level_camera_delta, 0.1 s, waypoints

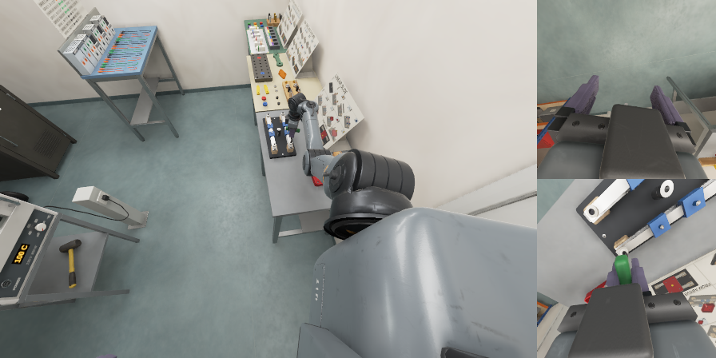R 134 750 727, 1 100 5, 28 -5 96, 20. L -469 703 -243, 0 100 0, 22 0 98, 94. Base. Head -77 60. Camera 1755, 0 87 50, 100 0 0

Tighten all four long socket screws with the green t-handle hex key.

R500501499500500500491 L500500500 B500500500 E500500
